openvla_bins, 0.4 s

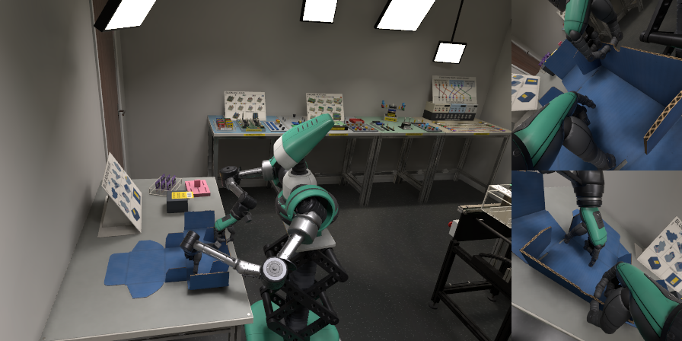R -146 319 1589, -7 92 39, -97 2 -23, 0, tips 17 28 108, 21 42 100, 7 44 70, -10 40 62, -21 39 56. L -247 399 1517, -7 91 41, 3 41 -91, 66, tips 16 10 122, 16 -99 125, 7 -44 74, -9 -41 66, -21 -39 60. Base. Camera 1845, 7 -92 -40

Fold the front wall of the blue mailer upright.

127 133 130 128 128 128 0 129 133 124 128 127 127 128 128 126 128 129 126 127 128 127 128 128 128 128 128 128 137 128 128 128 128 128 128 128 128 128 128 128 128 128 128 128 128 128 128
